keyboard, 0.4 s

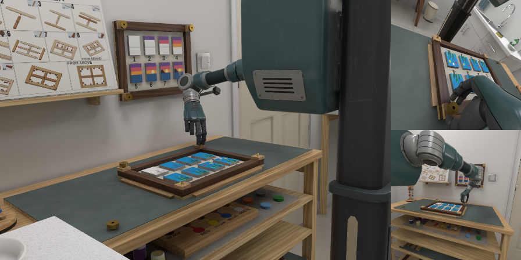R 5 289 1293, -1 100 0, 15 0 -99, 28, tips 15 25 124, 24 68 125, 6 68 125, -10 40 66, -21 39 60. Base. Camera 357, -1 19 98, 100 4 0

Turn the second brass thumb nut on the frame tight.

> x10 thumb 0 5 0 index 0 -7 0 middle 0 -4 0
